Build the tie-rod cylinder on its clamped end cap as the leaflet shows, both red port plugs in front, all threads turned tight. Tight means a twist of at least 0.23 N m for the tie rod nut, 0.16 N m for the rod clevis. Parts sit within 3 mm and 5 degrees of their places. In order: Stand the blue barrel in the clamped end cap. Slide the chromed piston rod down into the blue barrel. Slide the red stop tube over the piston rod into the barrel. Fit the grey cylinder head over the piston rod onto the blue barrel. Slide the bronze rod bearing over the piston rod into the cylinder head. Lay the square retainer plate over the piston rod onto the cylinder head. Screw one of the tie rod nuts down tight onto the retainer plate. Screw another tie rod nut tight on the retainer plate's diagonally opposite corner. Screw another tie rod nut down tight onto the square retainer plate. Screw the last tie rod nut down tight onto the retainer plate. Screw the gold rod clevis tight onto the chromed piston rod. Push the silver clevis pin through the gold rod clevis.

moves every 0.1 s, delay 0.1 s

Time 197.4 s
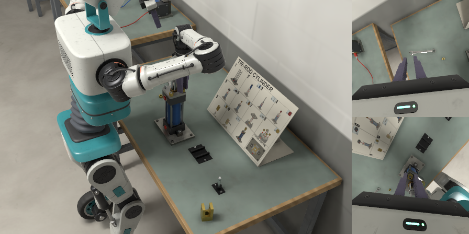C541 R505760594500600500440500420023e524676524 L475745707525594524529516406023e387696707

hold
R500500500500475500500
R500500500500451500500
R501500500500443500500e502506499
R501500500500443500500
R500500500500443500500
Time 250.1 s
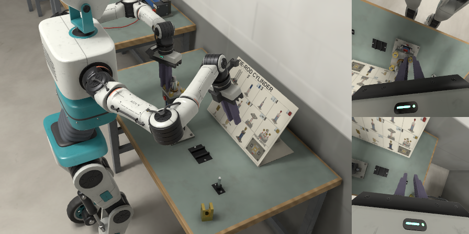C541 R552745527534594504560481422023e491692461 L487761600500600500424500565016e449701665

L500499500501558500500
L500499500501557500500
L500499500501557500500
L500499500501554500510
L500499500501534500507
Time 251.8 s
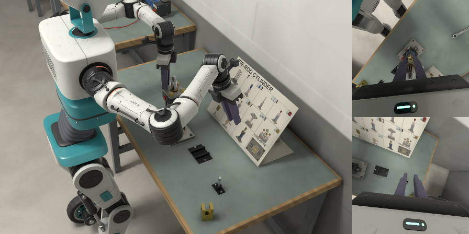C541 R551745527534594504560481422023e491692461 L487760600500600500507500600023e449701664

L500500500500442500500
L500500500500442500500
L499500500500443500500
L500500500499443500500
L501500501499442499500
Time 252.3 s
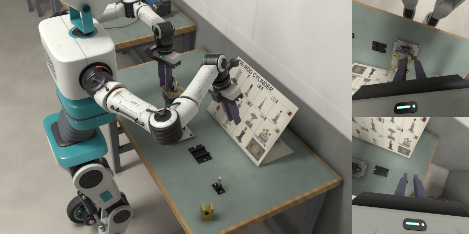C541 R551745527534594504560481422023e491692461 L487760600500600501415500553023e449700664

L500500501500442500500
L499500500500442500500
L500500500500442500500
L501500500500443500500
L500500500500443500500
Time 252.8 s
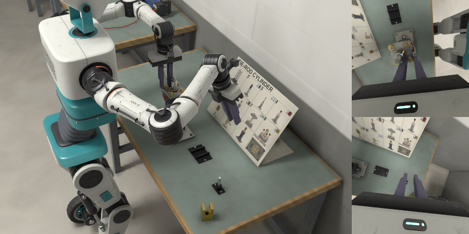C541 R551745527534594504560481422023e491692461 L487760600500600501414500448023e449700665

L500500500500442499500
L500500500500442499500
L500500500499443500500
L500500500499443500500
L500500500500442500500
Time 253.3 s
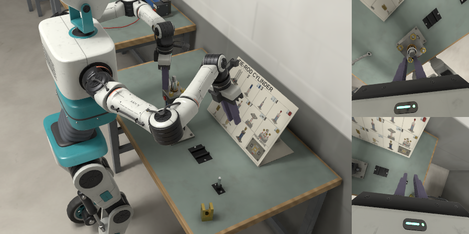C541 R551745527534594504560481422023e491692461 L487760600500600500506500400023e449699665

L500500500500442500500
L500500500500443500500
L500500500500443500500
L500500500500442499500
L500500500500446500477
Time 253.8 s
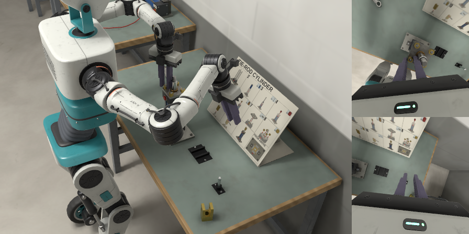C541 R551745527534594504560481422023e491692461 L487760600500600500591500459023e449698665

L500500500500467500500
L500500500500488500500
hold
hold
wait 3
L500500500500522500500
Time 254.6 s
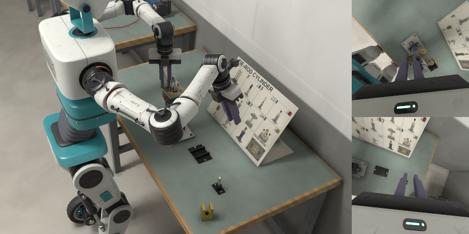C541 R551745527534594504560481422023e491692461 L487760600501600500600499499016e449697665

L500500500500545500500
L500500500500552500500
L500500500501552500500
L500500500501552500500
L500500500501553500500
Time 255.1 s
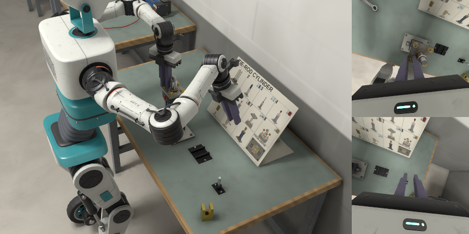C541 R551745527534594504560481422023e491692461 L487761600501600500574500433016e449698665

L500500500500553500500
L500500500501552500500
L500499500501552500500
L500499500501553501500
L500499500501553501500
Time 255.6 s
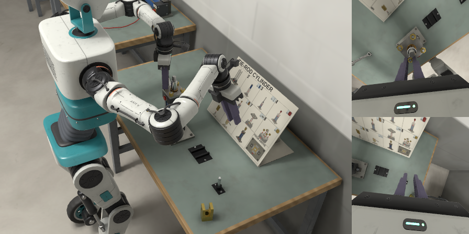C541 R551745527534594504560481422023e491692461 L487761600501600500484500401016e449699665

L500499500500552500500
L500499500500552500500
L500499500500553500500
L500499500500553500500
L500499500500552500500
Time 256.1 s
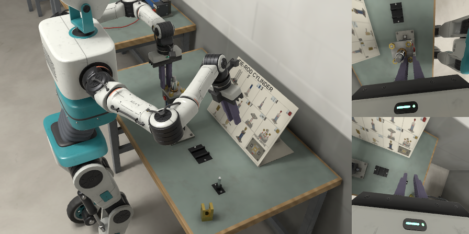C541 R551745527534594504560481422023e491692461 L487761600500600500408501460016e449700665

L500499500501552500500
L500499500501552500500
L500499500501553500500
L500499500501552500500
L500499500501546500500
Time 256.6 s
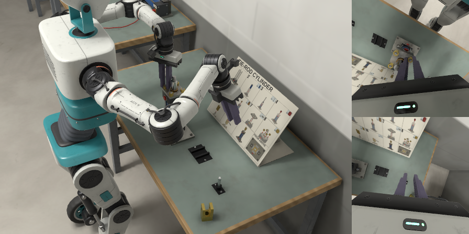C541 R552745527534594504560481422023e491692461 L487761600501600500416500555016e449700665

L500499500501540500500
L500499500501537500500
L500499500501537500500
L500499500501537500500
L500499500501535500500
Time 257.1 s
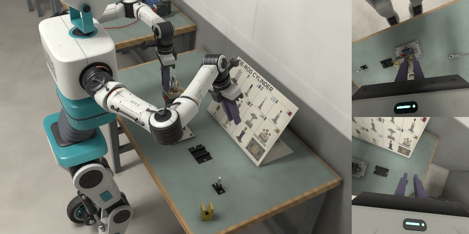C541 R551745527534594504560481422023e491692461 L487761600500600500478500598016e449701665

L500499500501523500500
L499499500500510500500
hold
hold
L499499500501517500500
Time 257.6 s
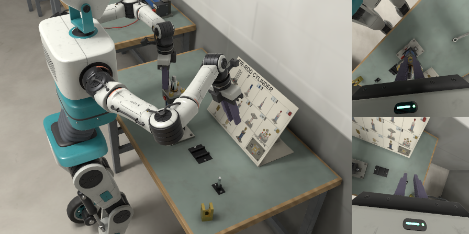C541 R552745527534594504560481422023e491692461 L487761600501600500509500600016e449701665

L499499500501528501500
L500499500501521501500
L500499500500509500500
hold
hold
